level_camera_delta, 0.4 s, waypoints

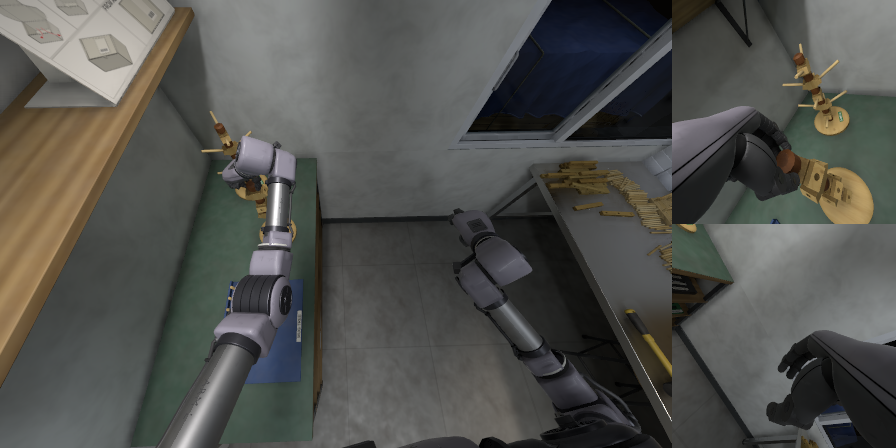R 372 614 281, 34 90 26, -27 -18 95, 43, tips 15 18 124, 23 76 125, 5 76 125, -11 40 66, -27 38 59. L -268 583 426, 1 100 0, 88 -1 -48, 30, tips 16 -24 124, 22 -69 125, 5 -68 125, -11 -40 65, -27 -38 58. Base. Camera 964, 0 90 44, 100 0 0

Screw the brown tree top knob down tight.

R500500500500500500501t500500500i500500500r500501499l500500500 L500499500500466501482t501482495i499510498m500509497r500500498l500500499 B500500500
